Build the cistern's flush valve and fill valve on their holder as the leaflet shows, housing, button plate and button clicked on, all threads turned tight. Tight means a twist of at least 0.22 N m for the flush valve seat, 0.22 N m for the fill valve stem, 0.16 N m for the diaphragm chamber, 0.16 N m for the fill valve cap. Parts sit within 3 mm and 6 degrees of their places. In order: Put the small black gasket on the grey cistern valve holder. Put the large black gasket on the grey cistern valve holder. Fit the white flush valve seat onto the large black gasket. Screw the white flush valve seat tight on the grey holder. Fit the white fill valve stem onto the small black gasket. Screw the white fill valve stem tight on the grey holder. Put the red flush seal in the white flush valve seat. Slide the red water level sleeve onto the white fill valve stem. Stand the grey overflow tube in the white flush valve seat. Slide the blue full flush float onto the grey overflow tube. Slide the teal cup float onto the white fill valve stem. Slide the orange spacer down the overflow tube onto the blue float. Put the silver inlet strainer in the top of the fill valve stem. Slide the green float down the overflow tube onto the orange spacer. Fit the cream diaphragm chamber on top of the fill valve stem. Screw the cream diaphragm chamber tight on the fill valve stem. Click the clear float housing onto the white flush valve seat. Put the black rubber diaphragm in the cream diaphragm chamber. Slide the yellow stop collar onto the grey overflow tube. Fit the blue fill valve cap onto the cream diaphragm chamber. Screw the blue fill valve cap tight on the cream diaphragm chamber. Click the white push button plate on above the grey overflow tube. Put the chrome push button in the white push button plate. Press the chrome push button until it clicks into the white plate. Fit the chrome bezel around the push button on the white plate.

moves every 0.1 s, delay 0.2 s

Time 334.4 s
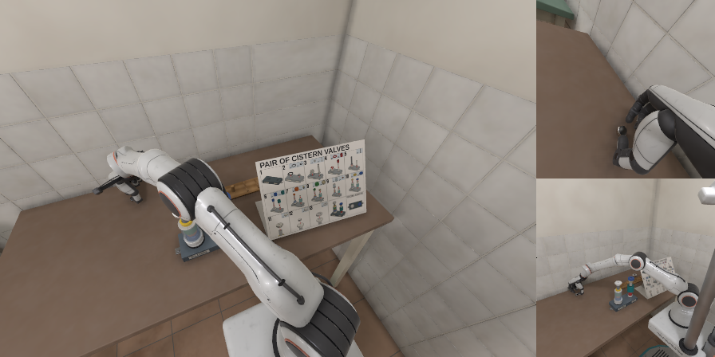C545 R356679397500600499420500560017t524539655i524594656m509562605r486557594l470556585e463581322

R502504499
R501504500
R501505500
R501505499
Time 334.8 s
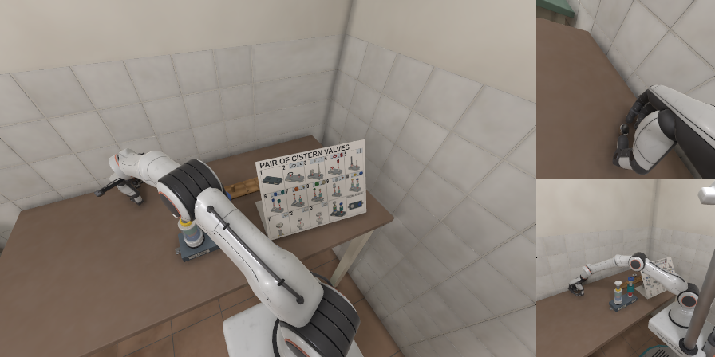C545 R356682397500600499420500561017t524539655i524594656m509562605r486557594l470556585e463582322

R501504499
R501498499
R502498499
hold
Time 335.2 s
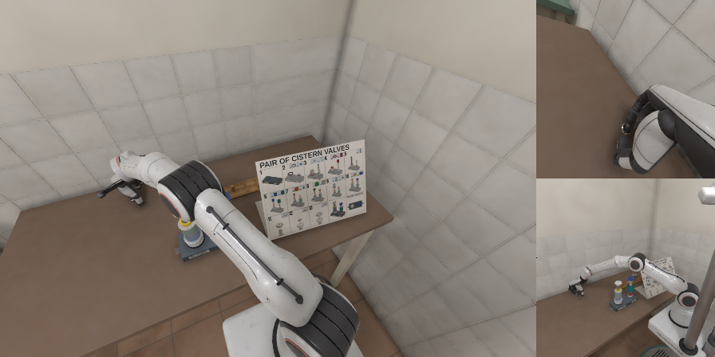C545 R356684397499600499420500561017t524539655i524594656m509562605r486557594l470556585e462583322

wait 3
Rt500502500i500498500
Rt500505500i500496500
R501498499i500495500
Ri500496500
